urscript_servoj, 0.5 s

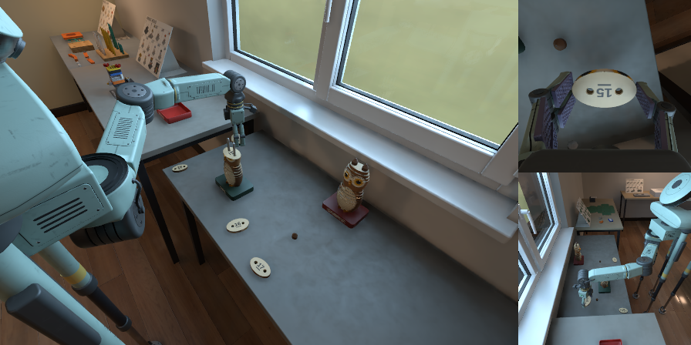R joints -57 101 102 68 75 83 23, 808 263 81, 1 0 -100, 53 85 1, 79. Torso joints 607. Base. Camera 186 -438 697, 55 51 -66, 68 -73 1
servoj([-1.0025, 1.7669, 1.7763, 1.1822, 1.3138, 1.4512, 0.4081])
rq_move(87)
set_torso([0.607])
set_base([0.000, 0.000, 0.0000])

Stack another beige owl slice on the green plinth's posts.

servoj([-1.1385, 1.9401, 1.5916, 1.4512, 1.1967, 1.5973, 0.0321])
rq_move(103)
set_base([0.000, 0.000, -0.0001])
